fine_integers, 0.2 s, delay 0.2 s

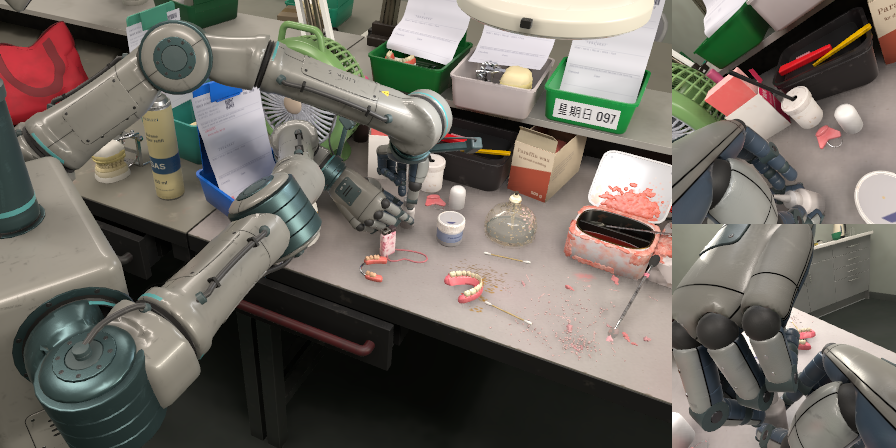R 640 62 28, 76 -17 -63, -22 -98 -1, 3, tips 22 29 122, 16 61 122, 7 33 70, -8 28 64, -17 31 57. L 648 63 67, -1 0 -100, -49 -87 0, 23, tips 15 -27 122, 24 -65 123, 6 -66 123, -9 -31 77, -18 -32 69. Camera 29 -677 694, 44 68 -58, 84 -54 0
63960,6180,2824,27404,-3093,13076,272,2177,2904,12220,1591,6086,12199,677,3266,6988,-778,2825,6448,-1667,3070,5653,64769,6316,6690,-30394,7885,101,2349,1513,-2712,12168,2357,-6526,12292,645,-6596,12286,-853,-3062,7714,-1788,-3178,6897

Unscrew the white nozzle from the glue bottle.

63934,6219,2826,27401,-3089,13078,0,2023,6798,10122,2388,2282,10298,675,3266,6970,-801,2834,6281,-1643,3112,5798,64579,6322,6649,-24783,19378,31,2055,1508,-2942,12168,2358,-6516,12292,645,-6620,12279,-851,-3143,7753,-1783,-3242,7035
